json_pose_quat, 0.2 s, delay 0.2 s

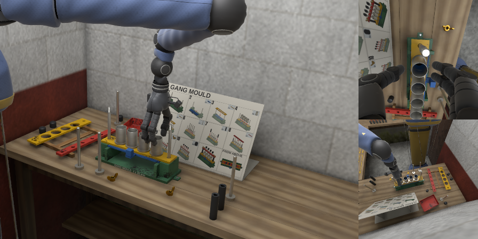R 649 -321 152, -1 1 -100, -99 -11 1, 65, tips 0 -45 176, 15 43 178, -15 44 177. Base. Camera -565 -1238 860, 76 52 -39, 58 -81 6
{"arm": {"position": [0.649, -0.321, 0.152], "rotation": [0.000, 0.746, -0.666, -0.009], "gripper": 0.065, "thumb": [0.000, -0.045, 0.176], "index": [0.015, 0.043, 0.178], "middle": [-0.015, 0.044, 0.177]}, "base": [0.000, 0.000, 0.000]}

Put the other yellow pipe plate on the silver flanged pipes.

{"arm": {"position": [0.678, -0.242, 0.195], "rotation": [-0.002, 0.826, -0.563, -0.008], "gripper": 0.066}, "base": [0.000, 0.000, 0.001]}
